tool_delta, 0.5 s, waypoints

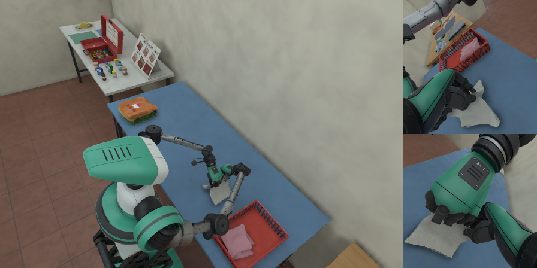R 233 1277 925, 0 100 0, -57 0 82, 1, tips 15 36 125, 21 52 126, 2 52 126, -13 47 122, -28 49 109. L 158 1279 874, -1 100 0, -56 -1 83, 0, tips 15 -36 124, 21 -53 126, 4 -50 127, -13 -49 123, -27 -49 109. Base. Camera 1395, 5 70 71, 100 -7 0

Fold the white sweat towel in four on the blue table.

R499479468501499500499t506542477i497474487m502489494r500500500l500500500 L501481468501500500499t505460479i497524488m502515491r501506497l500500500 B500500500
